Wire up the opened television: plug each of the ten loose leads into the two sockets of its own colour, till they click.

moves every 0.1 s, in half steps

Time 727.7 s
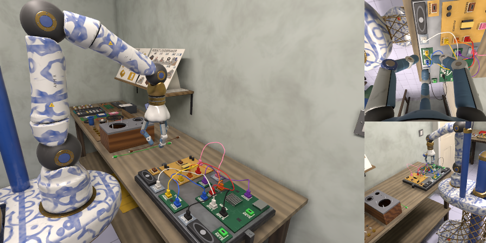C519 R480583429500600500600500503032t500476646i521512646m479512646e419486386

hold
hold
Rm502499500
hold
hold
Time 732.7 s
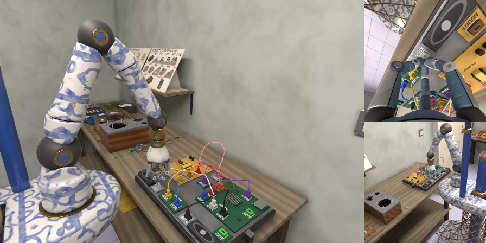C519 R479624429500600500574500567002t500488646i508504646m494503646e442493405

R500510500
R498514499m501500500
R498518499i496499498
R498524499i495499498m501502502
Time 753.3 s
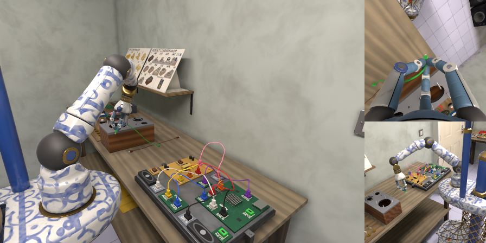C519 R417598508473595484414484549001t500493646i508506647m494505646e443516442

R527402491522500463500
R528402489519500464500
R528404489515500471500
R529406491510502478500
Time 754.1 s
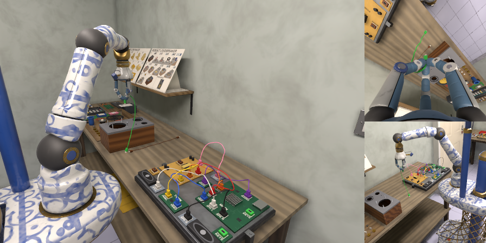C519 R431555504500600501427500569001t500493646i508506647m493505646e431497423

R536408490499576502500
R542412485497586501500
R552420480497590501500
R562430476500592500500
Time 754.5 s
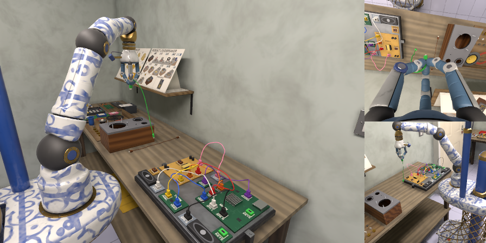C519 R441536501500600500483499599001t500493646i508506647m493505646e431497423

R573442469500594500500
R579454463499592502500
R583468458497590501500
R587480455498592499500
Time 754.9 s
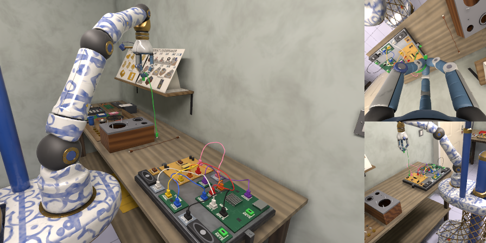C519 R459527493499600500551500586001t500493646i508506647m493505646e435498423

R587492455500592500500
R587498455500590500500
R579500458498586499500
R571500464498582499500
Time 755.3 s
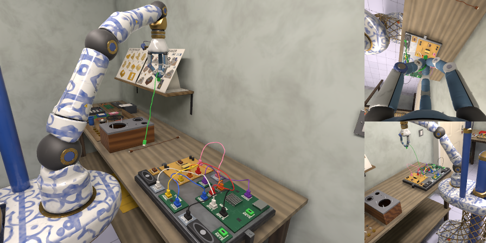C519 R477526484499600500594501534001t500493646i508506647m493505646e439498420

R560500469500572500500
R551500472501562498500
R538500478501550498500
R529498485500538500500
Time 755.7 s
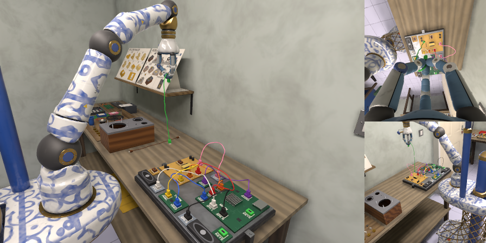C519 R487526478500600501600500491001t500493646i508506647m493505646e443498419

R515500493498520499500
R505500498
hold
R500500500500500500500
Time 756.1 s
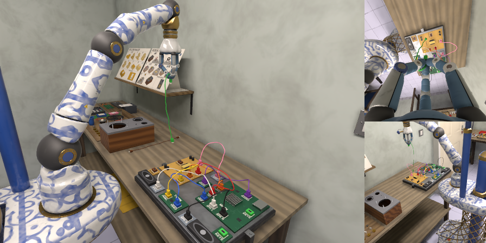C519 R489526477500600500599500485001t500493646i508506647m493505646e444499419

hold
hold
hold
hold
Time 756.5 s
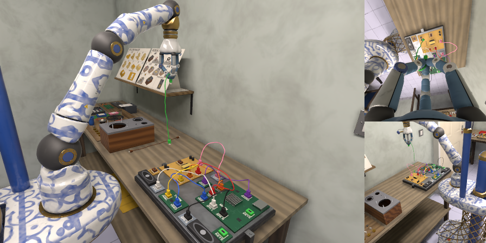C519 R489526478500600500599500485001t500493646i508506647m493505646e444499420

hold
hold
hold
hold
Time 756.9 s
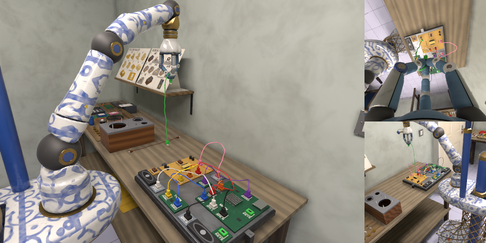C519 R489526478500600500599500485001t500493646i508506647m493505646e444499420

hold
hold
hold
hold
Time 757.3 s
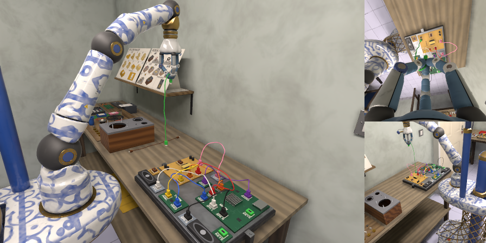C519 R489526478500600500599500485001t500493646i508506647m493505646e444499420

hold
hold
hold
hold
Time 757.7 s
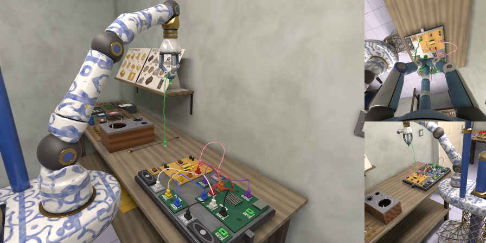C519 R489526478500600500599500485001t500493646i508506647m494505646e444499420

hold
hold
hold
hold
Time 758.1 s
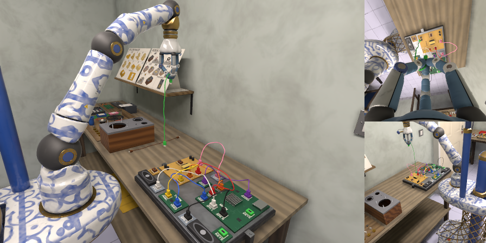C519 R489526478500600500599500485001t500493646i508506647m494505646e444499420

hold
hold
hold
hold
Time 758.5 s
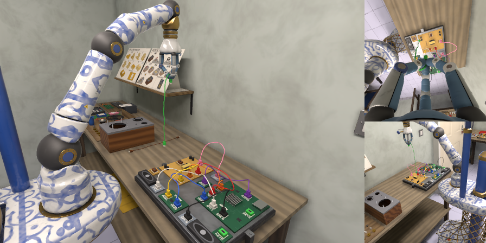C519 R489526478500600500599500485001t500493646i508506647m494505646e444499420

R513498488500518500500
R528498476501536498500
R539500468501552496500
R545500463501562496500
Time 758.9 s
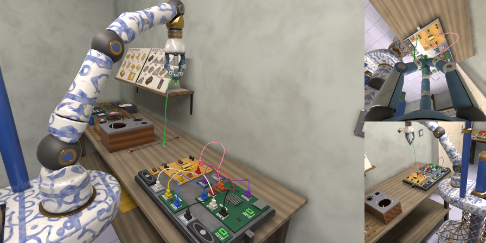C519 R495526472502600500590499456001t500493646i508506647m494505646e445499418

R556500458502568494500
R565500451503570492500
R569500444505570493500
R573500439505572491500
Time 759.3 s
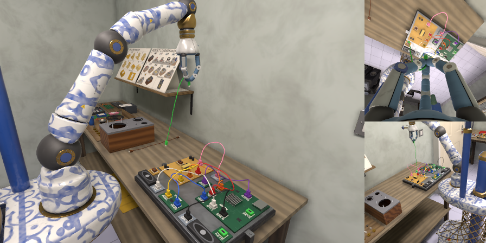C519 R510526461507600501554497416001t500493646i508506647m494505646e448499415

R574500437505570491500
R570500436507568492500
R569500433508564490500
R568502431508562490500
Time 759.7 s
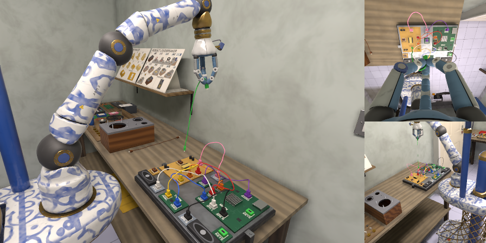C519 R526527447513599501506501400001t500493646i508506647m494505646e453500411

R566504430508558490500
R564504430509556493500
R561504426510552491500
R560504424510550491500
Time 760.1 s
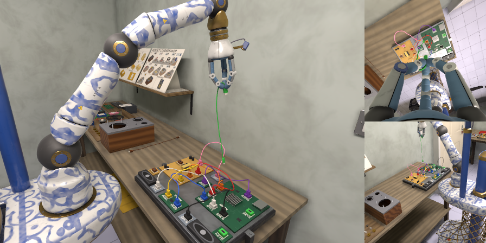C519 R539528433519598501469507405001t500493646i508506647m494505646e458501407

R558504423510546491500
R558508423510544491500
R557512425510540491500
R559514426510536491500
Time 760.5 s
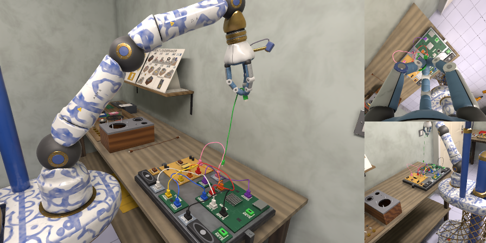C519 R554530414526596502437519424001t500493646i508506647m494505646e463503402

R563524433510534491500
R566534441510532491500
R565542449510528491500
R564550459510524491500
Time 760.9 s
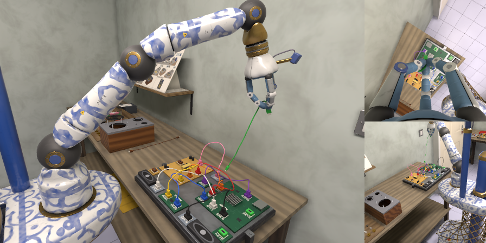C519 R568538402532595502423528443001t500493646i508506647m494505646e472509397

R558550470507522492500
R551548476507520492500
R545542482507516492500
R538534484505514493500
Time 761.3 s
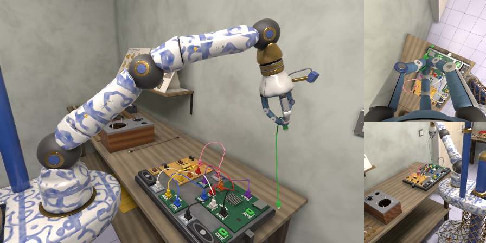C519 R579548397537593502417535456001t500493646i508506647m494505646e477514395

R529526489503510497500
R522520493503508497500
R511512493503504499500
hold
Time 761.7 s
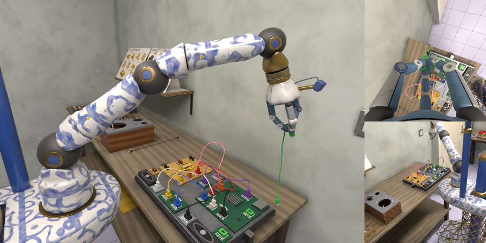C519 R583552395539592502416536461001t500493646i508506647m494505646e481518394

hold
R499498502
hold
hold
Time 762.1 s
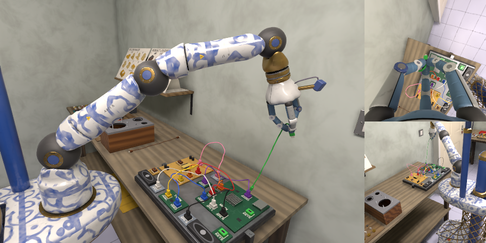C519 R583552395539592502416536461001t500493646i508506647m494505646e481518393

R500500500
hold
hold
hold
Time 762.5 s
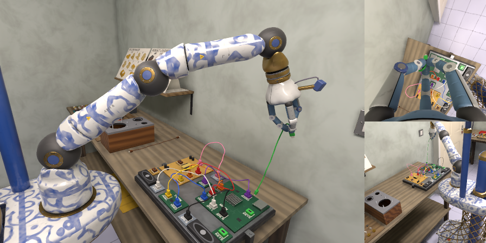C519 R583552395539592502416536461001t500493646i508506647m494505646e481518393

hold
hold
hold
hold
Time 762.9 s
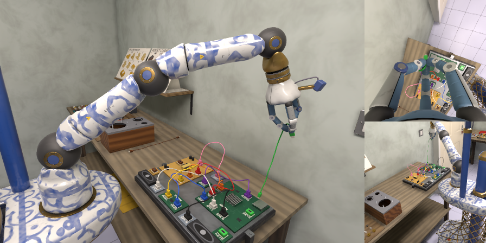C519 R583552395539592502416536460001t500493646i508506647m494505646e481518393

hold
hold
hold
hold
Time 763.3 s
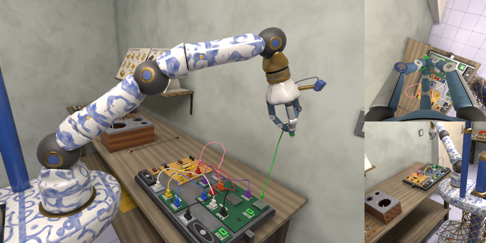C519 R583552395539592502416536460001t500493646i508506647m494505646e481518393

hold
hold
hold
R498502499
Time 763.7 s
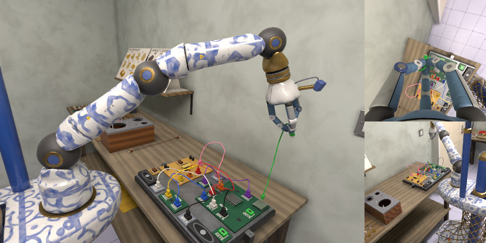C519 R583552395539592502416536461001t500493646i508506647m494505646e481518393

R488510491500500506500
R477518481500500513500
R467528473498500516500
R458536468498500516500
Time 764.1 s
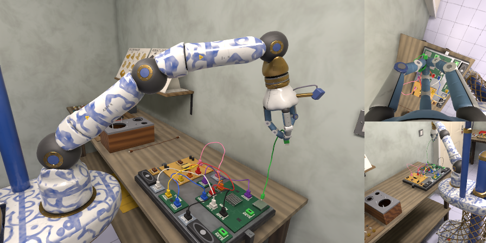C519 R577557391530595502413528460001t500493646i508506647m494505646e480517393

R451542465500504517500
R446546461500506517500
R445548459500508517500
R444550456500510517500
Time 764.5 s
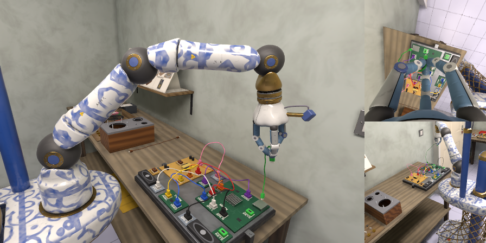C519 R565568382518598501408517465001t500493646i508506647m494505646e474510392

R444550456500514517500
R445552459502518518500
R446556461500518517500
R452560463501518515500
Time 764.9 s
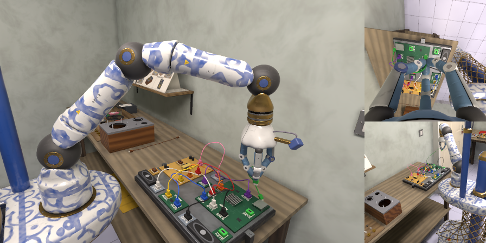C519 R553580372506600500403506477001t500493646i508506647m494505646e471507391

R458568470500518513500
R465574474498518510500
R471578481500518506500
R477582487499518502500
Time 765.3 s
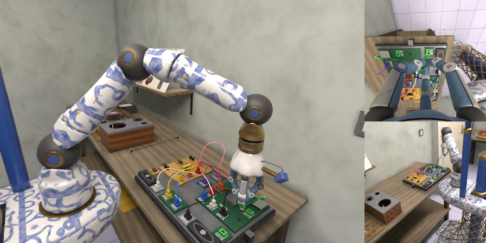C519 R545597367500600500400500491001t500493646i508506647m494505646e472508391

R477578500500516500500
R474570514500512500500
R473554522500510500500e497498509
R474540531500508500500e492494510
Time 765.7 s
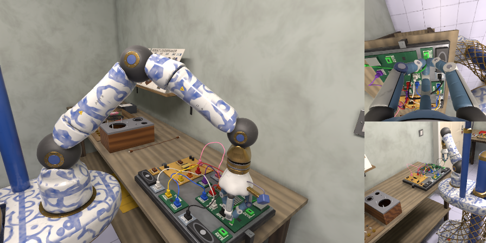C519 R539611370500600500400500500001t500493646i508506647m494505646e473509393

R479526529
R484518522
R491510514
R496502505
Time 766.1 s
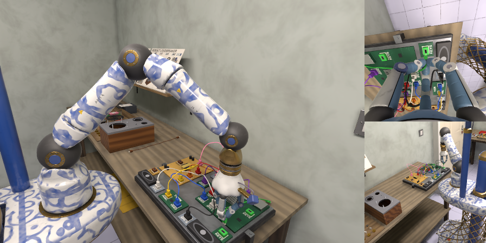C519 R536615374500600500400500501001t500493646i508506647m494505646e471508395

hold
hold
hold
R501508498t500498500i498497499m502497499
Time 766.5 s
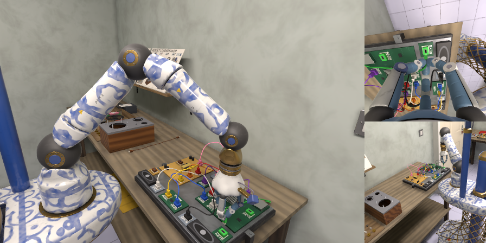C519 R536615374500600500400500501001t500493646i508506647m494505646e471508395

R503514497500498500500t500497501i497495499m503495499
R504518495t500497501i496494498m504494498
R504518495i495494498m505494497
R503518499t500501501i494495497m505495496
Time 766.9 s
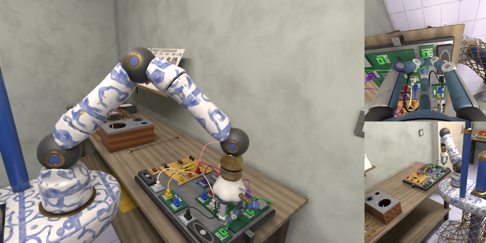C519 R537619373500600500400500500001t500489647i508502647m494501646e473510395

R500516500t500504500i493497496m506497495
R499512502
R499506502
R499502502t500502498i499501499m501501500
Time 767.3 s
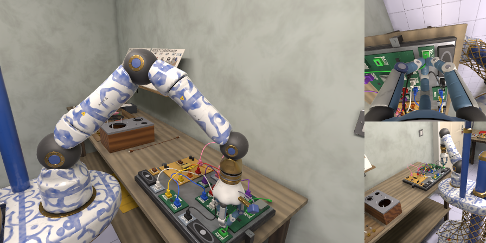C519 R537621374500600500400500500000t500491648i508504648m494502646e474511395

Rt500502497i498500498m502502500
Rt500503495i497500496m503502499
Rt500503497i495499496
Rt500501500i493498495m503500499
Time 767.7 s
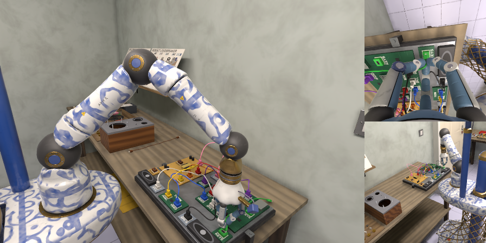C519 R537621374500600500400500500001t500492645i509506647m495504645e474511395

Ri491496496
Ri493496497m502498499
Rt500500501i496497499m501497500
Ri498498500m502496500
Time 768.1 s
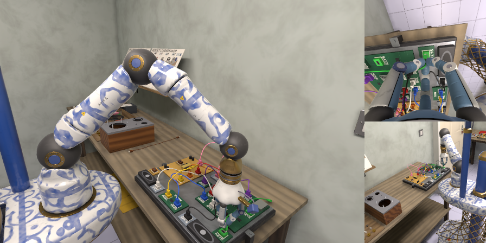C519 R537621374500600500400500500001t500491647i509505647m494503646e474511395

Rm501498500
Ri498499499m501499499
Rm500500499
hold
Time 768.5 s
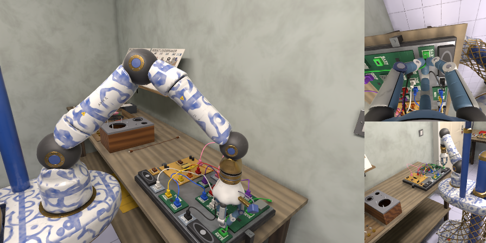C519 R537621374500600500400500500001t500491647i509505648m494503646e474511395

hold
hold
R500502494512500507500
R503502486528500512500
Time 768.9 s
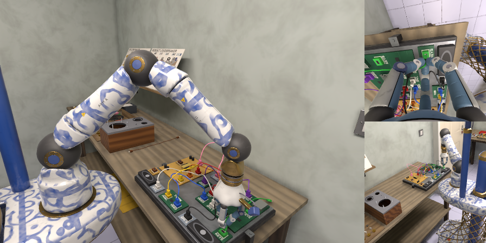C519 R537621373496600506400496500001t500491647i509505647m494503646e475512393

R506502483537500516500
R506500483541500517500
R504502484537498516500
R503502486529500513500
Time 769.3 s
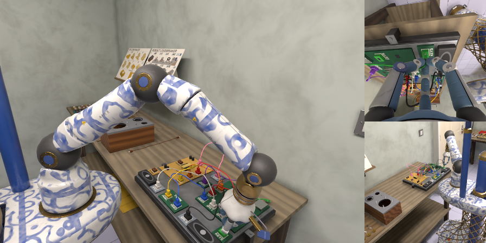C519 R538622371485593533401485497001t500491647i509505647m494503646e483520380

R501500492517500506500
R501500498
hold
hold
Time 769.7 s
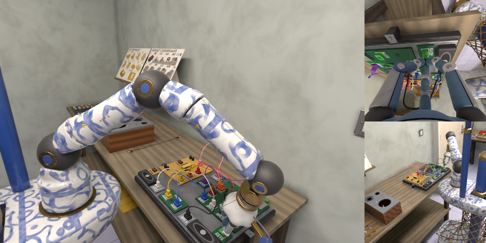C519 R538622370483591537401483496001t500491647i509505647m494503646e485523376

hold
hold
hold
hold
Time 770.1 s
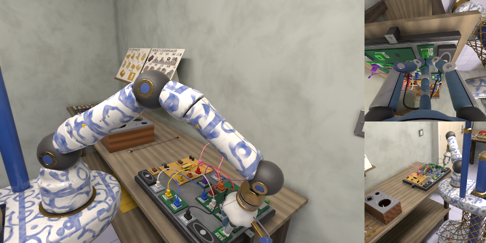C519 R538622370483591537401483497001t500491647i509505647m494503646e485523376

R499502504
R498502506
R498502506
R499502504
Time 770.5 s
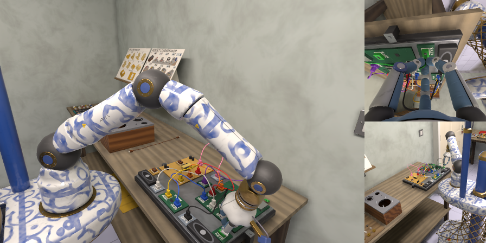C519 R537622371483591537401483496001t500491647i509505647m494503646e485522376

R499502502
R500502500
R501502498
R501502496500498500500
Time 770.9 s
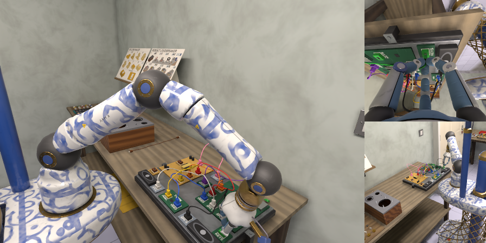C519 R538623371483591537401483496001t500491647i509505647m494503646e485523376

R503502497500480500500
R507500498500464500500
R506500500500470500500
R502500501500482500500
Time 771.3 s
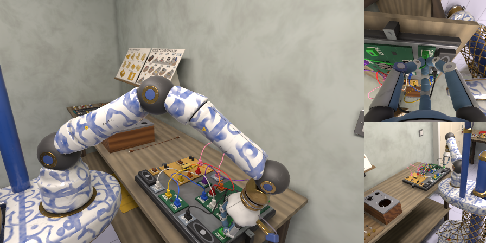C519 R538623371476591533404483477001t500491647i509505647m494503646e487526376

R499500502
R499504502498498499500
R498502506489502494500
R495500509479502486500
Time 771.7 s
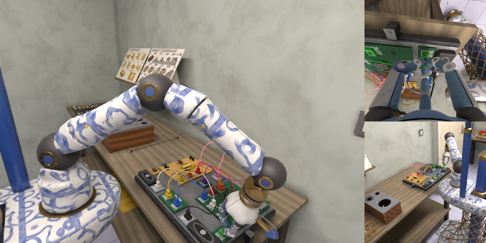C519 R538623371479594528404485476001t500491647i509505647m494503646e486525378

R491500512475502482500m502499499
R491500512475504482500i497498499m503499499
R493500512476504483500
R493502512476504483500i496498498m504499498
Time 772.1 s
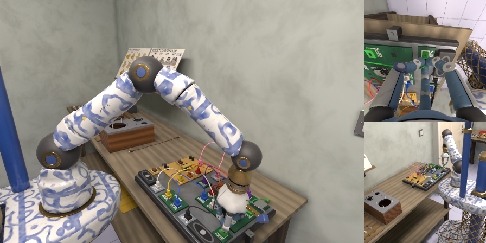C519 R537623373492599510402494480001t500491647i509505647m494503646e479515388

R491502512475504482500i494497497
R491502512478502485500i493497496m505499498
R497502508491502495500i492497496
R502504501503500503500i490496495m505499498
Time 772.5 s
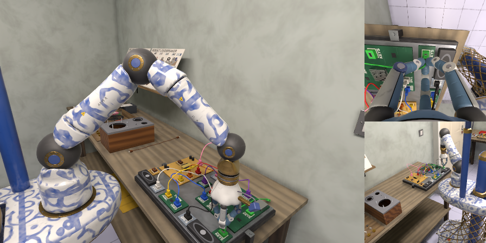C519 R536623375500600500402500483000t500491647i508504647m495503646e474511395

R503504497505500504500t500502499i489496495
hold
Ri498500499m501500500
Ri497500499
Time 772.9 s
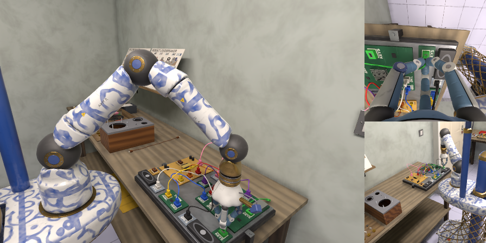C519 R536623374499600501402499482001t500491647i508504647m494503646e475511394

Ri496500498m501500499
R498504499i495499498m501499499
R496504499t500503499i493499498
R498506499t500504499i492499497
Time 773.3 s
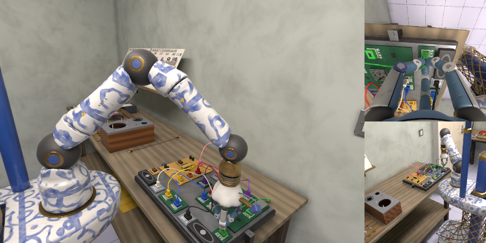C519 R536623374499600501402499482000t500491647i508504647m494504645e475511394

R498510499
R500514500t500501499i498499499m501499500
R499518502
R499520502i497497499m502497500
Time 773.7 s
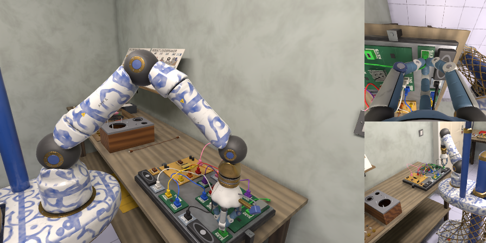C519 R536624374499600501402499482001t500491647i508505647m494503645e475511394

R500522500i496497498
R500522500t500502499i495496498m503497499
R502524501t500503499i494496498
R502526501501500503500
